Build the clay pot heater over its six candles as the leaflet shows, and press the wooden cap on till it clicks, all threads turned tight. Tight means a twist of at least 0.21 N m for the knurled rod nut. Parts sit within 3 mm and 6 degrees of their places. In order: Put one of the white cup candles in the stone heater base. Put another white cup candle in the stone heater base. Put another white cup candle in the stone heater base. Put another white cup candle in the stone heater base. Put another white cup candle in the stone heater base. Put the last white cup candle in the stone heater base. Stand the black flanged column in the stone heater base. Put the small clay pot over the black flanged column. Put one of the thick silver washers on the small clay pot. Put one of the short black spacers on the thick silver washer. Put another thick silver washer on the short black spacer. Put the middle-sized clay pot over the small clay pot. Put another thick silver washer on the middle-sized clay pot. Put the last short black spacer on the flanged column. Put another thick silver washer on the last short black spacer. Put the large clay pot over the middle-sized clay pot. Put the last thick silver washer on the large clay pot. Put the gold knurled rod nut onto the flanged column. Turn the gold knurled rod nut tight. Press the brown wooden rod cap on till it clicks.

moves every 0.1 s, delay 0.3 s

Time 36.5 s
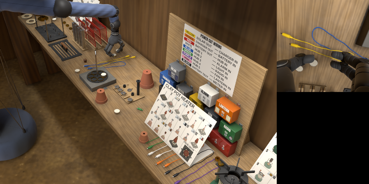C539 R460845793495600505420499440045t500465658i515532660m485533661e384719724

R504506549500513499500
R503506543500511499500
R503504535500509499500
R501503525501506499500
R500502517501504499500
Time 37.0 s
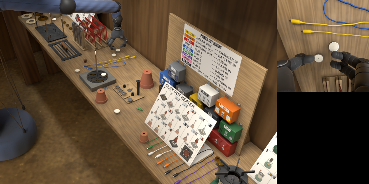C539 R464849819497600506407499463045t500465658i515532660m485533661e385726750

R499500508
R498499503
hold
R498498500500500500500
hold
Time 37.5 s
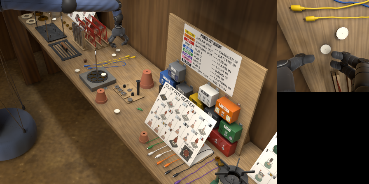C539 R465850828498600507405500470045t500465658i515532660m485533661e384728758

hold
R496507492
R494516486
R495519488
R497515496
R498510501
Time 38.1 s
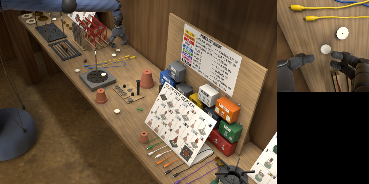C539 R464853826498600506405500470045t500465658i515532660m485533661e384730755

R498507501
R498503500
hold
hold
hold
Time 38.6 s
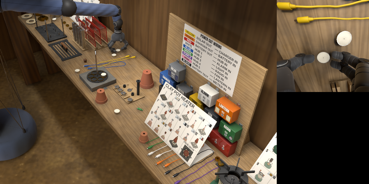C539 R464860824498600507405500470045t500465658i515532660m485533661e384734756

hold
Rt500507500i500495500m500494499
hold
Ri500495500
Rt500503500i500495500m500495500
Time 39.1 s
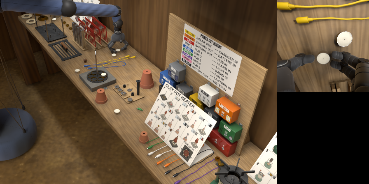C539 R464860824498600507405500470042t500467658i515532660m485532660e384734756

Ri500495500m500495500
Rt500502500i500495500m500495500
Rt500499500i500499500m500500499
Rt500502499i500498499m500498499
Rt500505497i500496498m500496498
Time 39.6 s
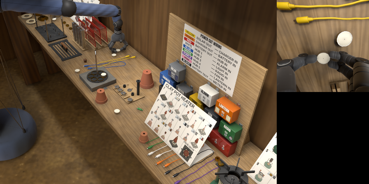C539 R464860824498600507405500470030t500472659i515525660m485524660e384734756

Rt500506497
R498497500t500507497i500494497m500494498
R498494500t500507498i500494498
R498492500
R498490499
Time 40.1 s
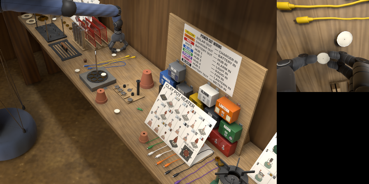C539 R464860824498600507405500470029t500473657i515524660m485524660e384734756

R498489494i500493497
R498488486
R499487475
R500484463
R500483456
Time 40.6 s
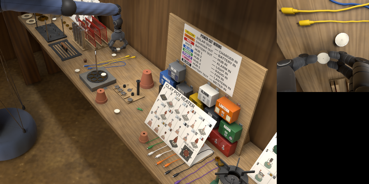C539 R464856821498600507405500470028t500474658i515524660m485524660e384731751

R500483451e500488465
R500484449e499489465
R499484449
R498487448
R500488447
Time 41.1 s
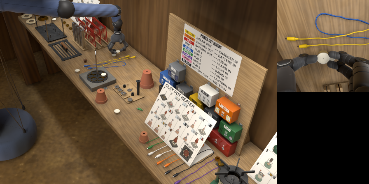C539 R465848797499600507405501470028t500474658i515524660m485524660e385724729

R499490446
R498491447
R497491447
R496492448
R496493446
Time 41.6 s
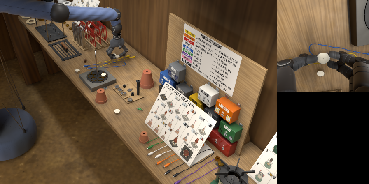C539 R465843769498600507405501470028t500474658i515524660m485524660e380720705

R495494447
R493495447e490497473
R490495448
R485496448499499500500
R479498450
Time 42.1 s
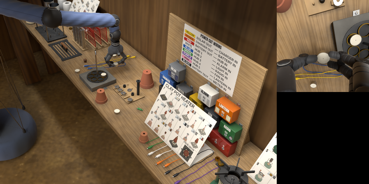C539 R463841740498600507405500470028t500474658i515524660m485524660e373718686

R471500458
R463502470
R461504482
R465504493
R472504499
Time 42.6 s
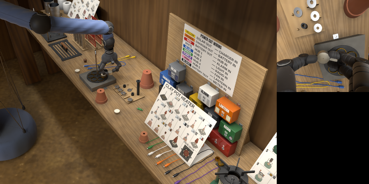C539 R451841716499600506405501469028t500474658i515524660m485524660e361717663

R481502501
R490500501
R495499501
hold
hold
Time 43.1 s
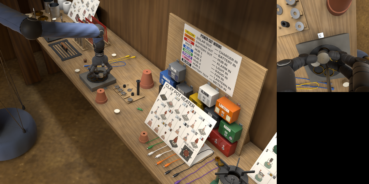C539 R438843714499600506405500469028t500474658i515524660m485524660e354718654

hold
R498501500
R498504500
R499505501
R499505501500499500500
R498506501
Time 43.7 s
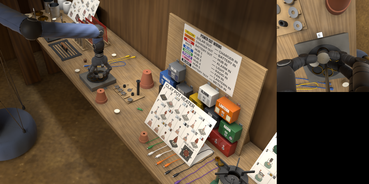C539 R438844714498600506405500469028t500474658i515524660m485524660e354718655

R498506500e503500505
R498505501
R498503502
R498502502
R498502502
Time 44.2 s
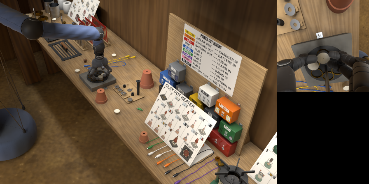C539 R438848714498600506405500468028t500474658i515524660m485524660e355719656

R498501501
R498500500
R499499499
hold
hold
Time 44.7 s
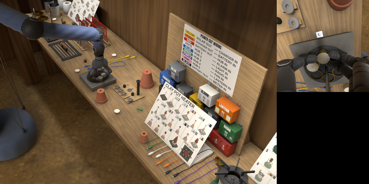C539 R438850715498600506405500468028t500474658i515524660m485524660e356719656

hold
Rt500503499i500496498m500497499
Rt500501500i500499500m500499500
Rt500498500i500502500m500502500
Rt500497500i500503500m500503500
Rt500496500i500504500m500504500
Rt500493501i500507500m500508500
R498498501t500495500m500506500
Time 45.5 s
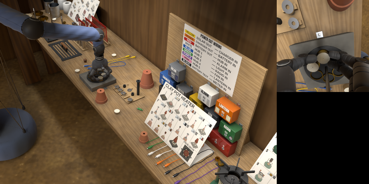C539 R438850715498600506405500468032t500472658i515526660m485525660e356719657

hold
Ri500501500
hold
R498496500
R498493500t500501501
R499488500
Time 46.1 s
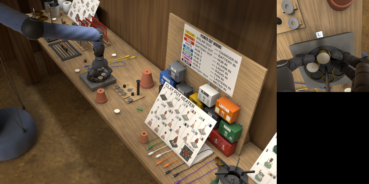C539 R438850715498600506405500468045t500465658i515533660m485532660e356719656

R499483501
R506482501
R519485501
R533488505
R543488510
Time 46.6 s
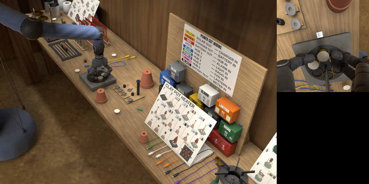C539 R438845715498600506405500468044t500466659i515533660m485532660e355718656

R543490522500501500500e531499548
R533493536e529500549
R521496547499505499500e525503546
R509499552499511499500e519506539
R501501554500515499500e514508532
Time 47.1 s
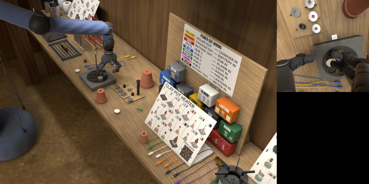C539 R458840721497600507405499469044t500466659i515533660m485532660e368717675

R496503554500517499500e513507530
R494505554500516499500e513510530
R493505555500515499500e513512531
R492504555500514500500e511510533
R491505554500512500500
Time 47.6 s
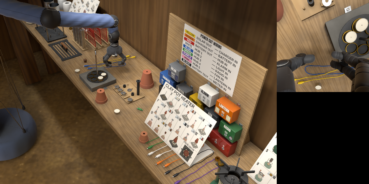C539 R462842750499600507400500492044t500466659i515533660m485532660e375719691

R491506554501511500500
R492506554501509500500
R493505552500507499500
R493506550500504499500
R494505545
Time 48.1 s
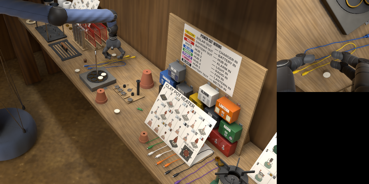C539 R458846779501600507401500516044t500466659i515533660m485532660e381724707

R496504536
R497503526
R498502517e503503521
R498500509
R498498504
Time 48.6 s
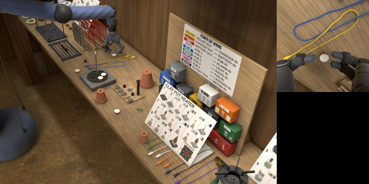C539 R456849802501600507402500520044t500466659i515533660m485532660e384728724

R498498501
R498498500500501500500
hold
R498498500500500500500
R499503501
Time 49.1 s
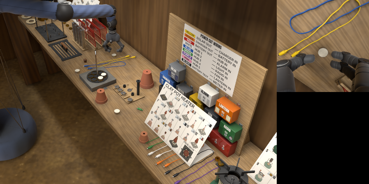C539 R456850806502600507402500520044t500466659i515533660m485532660e384727726

R499512501
R498517500
R498516500
R498512500
R498509500
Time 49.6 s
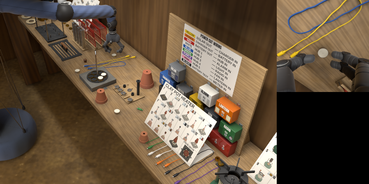C539 R456854806501600507402500521044t500466659i515533660m485532660e384730728

R498505501
hold
R499498500
hold
hold
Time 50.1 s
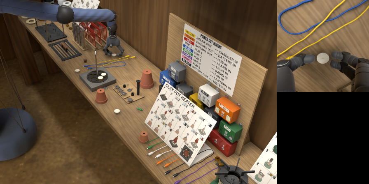C539 R456860806501600507402500521044t500466659i515533660m485532660e384733729

Rt500506500i500495500m500495500
hold
Ri500495500m500495500
Rt500503500i500495500m500495500
Rt500502500i500495500m500495500
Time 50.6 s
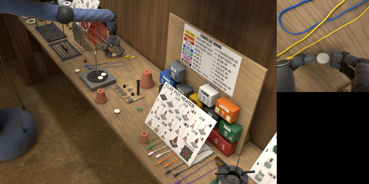C539 R456860806501600507402500521036t500471659i515529660m485529660e384733728

Rt500502500i500495500m500495500
Rt500499499i500499499m500499499
Rt500502498i500498499m500498499
Rt500505497i500496498m500496498
Rt500507497i500495498
R498497500t500507497i500493498m500494498
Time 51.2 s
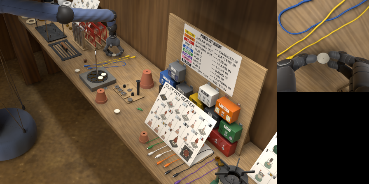C539 R456860806501600507402500521030t500472659i515524660m485524660e384733728

R498495500
R498492500
R498489501i500493497
R495489497
R488491489
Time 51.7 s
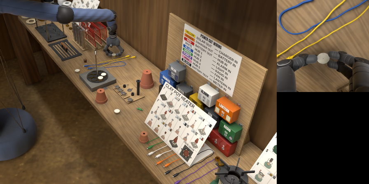C539 R456859806501600507402500521028t500473658i515524661m485524660e384732728

R480491479
R473489471
R467488465500501500500e492493456
R464488462500503501500e487492451
R463487461500506501500e486494452
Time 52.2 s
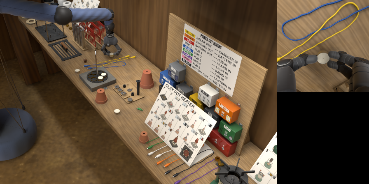C539 R449854798502600507402501521028t500473658i515524661m485524660e382729714

R464487460500508501500
R465488459500510501500
R465489458500511501500
R465489457500512501500
R466489456500514501500
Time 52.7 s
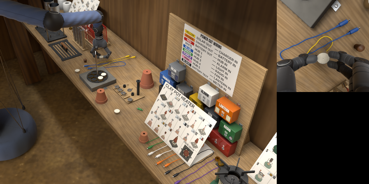C539 R430848777503600506405501532028t500474658i515524661m485524660e373725686

R468489455500515501500e474493457
R471490454500515501500
R476491452500514501500
R481492449500513501500
R491493449500509501500t500506499i500493496m500494497
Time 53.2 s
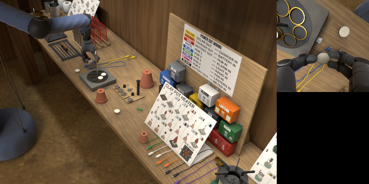C539 R413843753505600506417501555028t500474658i515524661m485524660e358722660

R503495449500504501500
R516498452
R526502459
R529504468
R527504477
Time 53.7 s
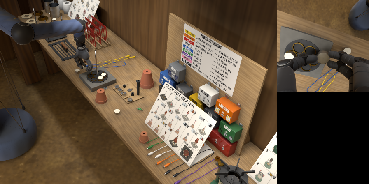C539 R412840726505600506425500566028t500473659i515524660m485524660e343720642

R521502485
R513500491
R506499496
hold
R499498500
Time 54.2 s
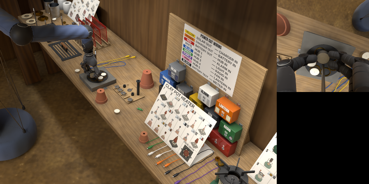C539 R425843714504600506425499566028t500473659i515524660m485523660e344720643

hold
hold
R499501500
R499503501
R498504501
R498504500
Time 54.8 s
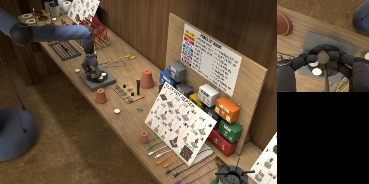C539 R426844713505600505425500566028t500473659i515524660m485523660e344721643

R498505500
R499506500
R499505501
R499503502e506499505
R499502502
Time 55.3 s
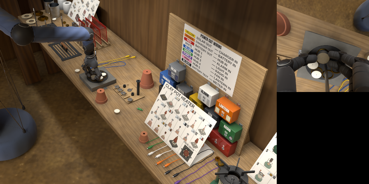C539 R426847713505600505425500566028t500473659i515524660m485523660e345721644

R500501502
R498502500
R498501500
hold
hold
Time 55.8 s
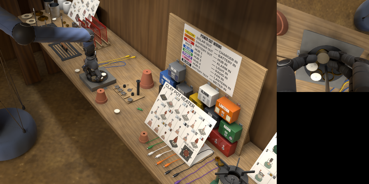C539 R426850714505600505425500566028t500473659i515524660m485523660e346721645

Rt500505498i500495497m500496498
Rt500502499i500498499m500498499
Rt500499500i500501500m500501500
Rt500498500i500502500m500502500
Rt500496500i500504500m500504500
Rt500495501i500505500m500505500
Rt500494500i500507500m500507500
Rt500497500i500505500
hold
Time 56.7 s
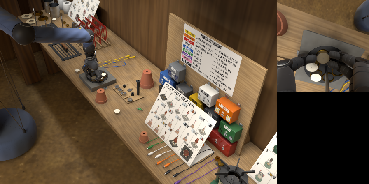C539 R426850714505600505425500566034t500470659i515527660m485526660e346721645

hold
hold
R499495500
R499491500
R498485500
R496482501500501500500
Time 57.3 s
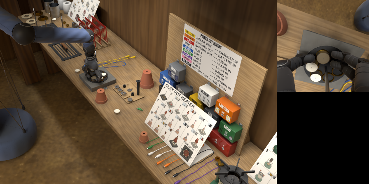C539 R426850714505600505425500566044t500466659i515532660m485532660e346721645

R489482506500505500500
R480486512500509500500
R472490520499513500500
R468494525500515501500
R468497528500516501500
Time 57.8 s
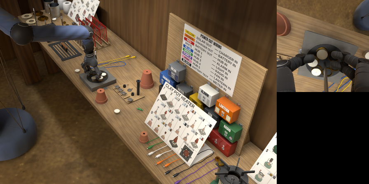C539 R423843715505600505428500570044t500466659i515532660m485532660e343720642

R469500528500516500500
R469501529500517500500
R470502529500517501500
R471504529501516501500
R474506528501516500500e512502513
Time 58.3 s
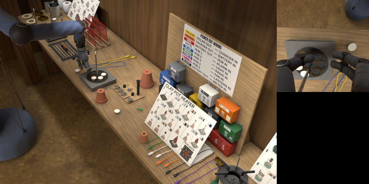C539 R408841729507600503451501587044t500466659i515532660m485532660e344720644

R476507527500516500500
R479508525500515500500
R483510521500512501500
R489510516501509500500
R493508510501506500500
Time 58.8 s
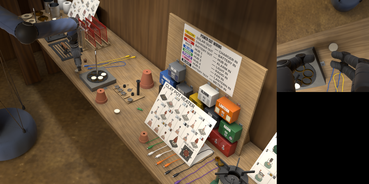C539 R394845744507600501480501598044t500466659i515532660m485532660e351722651

R496505505500504500500
R498502503500502500500
hold
hold
hold
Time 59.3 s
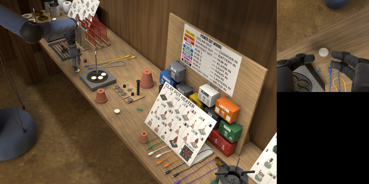C539 R390850750507600500494500600044t500466659i515532660m485532660e354724655

R498507500
R498516500
R499519500
R499515501
R498511500
R498507500
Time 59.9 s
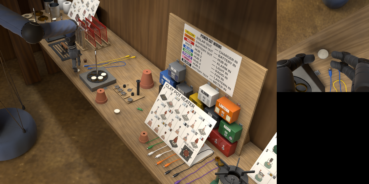C539 R390855750507600500494500600044t500466659i515532660m485532660e355726657

hold
R498500500
hold
hold
Rt500501500i500496500m500496500
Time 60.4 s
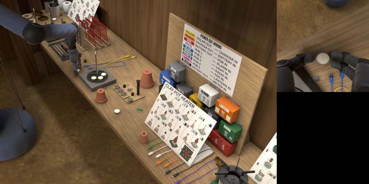C539 R390860750507600500494500600044t500466659i515532660m485532660e356728657

Rt500502500i500495500m500495500
Rt500502500i500495500
Rt500506500i500495500m500495500
Ri500495500m500495500
Ri500495500m500495500
Rt500499500i500495500m500500501
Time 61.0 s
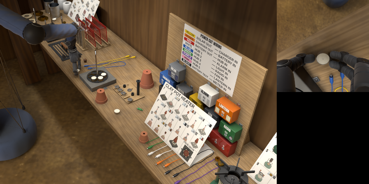C539 R390860750507600500494500600038t500468659i515528660m485528660e356728657

Ri500499500m500499500
Rt500502498i500498499m500498499
Rt500506497i500497498m500495498
R499498500m500496498
R499496501t500506498i500496498m500495498
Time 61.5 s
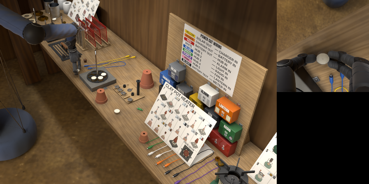C539 R390860750507600500494500600032t500470659i515523661m485525660e356728657

R499493501
R499491500t500505499i500495498
R499488499
R502484497500502500500e497493495
R507479493500504500500e496490494
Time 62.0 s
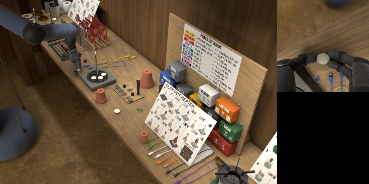C539 R390859750507600500494500600029t500472658i515523660m485524660e355727657

R515475486500506500500
R523474479500509500500
R530475473500511500500
R534479469499511500500
R534485468499510500500
